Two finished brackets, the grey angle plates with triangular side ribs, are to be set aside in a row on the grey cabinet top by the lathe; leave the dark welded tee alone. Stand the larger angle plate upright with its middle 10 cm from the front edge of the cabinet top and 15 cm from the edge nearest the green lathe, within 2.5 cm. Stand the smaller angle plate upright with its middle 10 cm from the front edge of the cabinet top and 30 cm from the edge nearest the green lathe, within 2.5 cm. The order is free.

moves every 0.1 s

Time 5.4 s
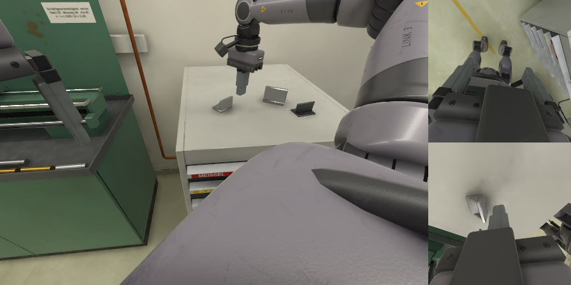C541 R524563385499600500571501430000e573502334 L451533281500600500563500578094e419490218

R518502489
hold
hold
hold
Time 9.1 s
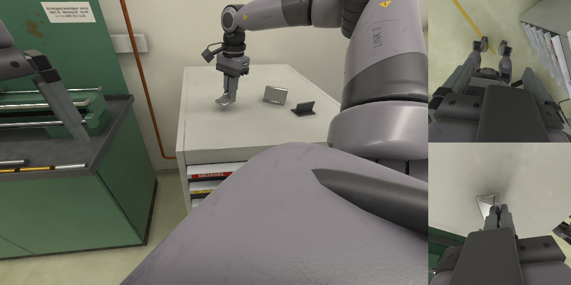C541 R516567389500600500568500426009e566502337 L451533281500600500563500578094e419490218

R545486475e548502476
R546495474e540494471
R547499473500500499500e536490466
R549499471500501499500e535491462
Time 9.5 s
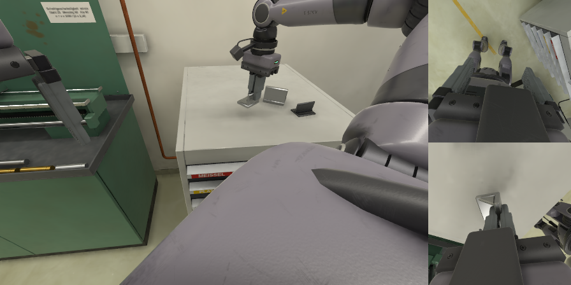C541 R534564378499600501568501427009e584501325 L451533281500600500563500578094e419490218

R547504473e530494463
R541512476e523496467
R527517485
R513519493
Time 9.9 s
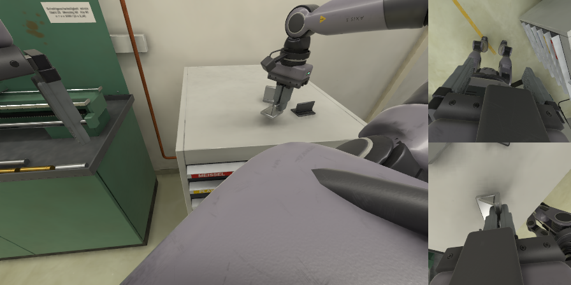C541 R550568369500600500568501426009e594499313 L451533281500600500563500578094e419490218

R504513499
R500505500
R500499500
hold
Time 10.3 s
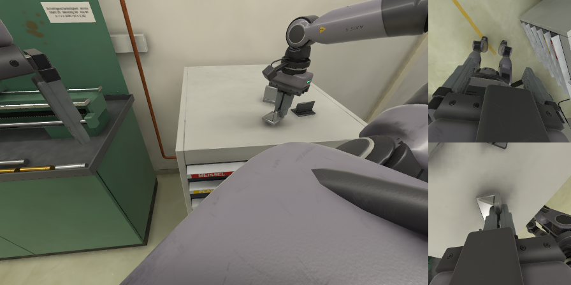C541 R551572369500600500568500426009e594500313 L451533281500600500563500578094e419490218

hold
R500500500
R500502500
R500504500
R500505500
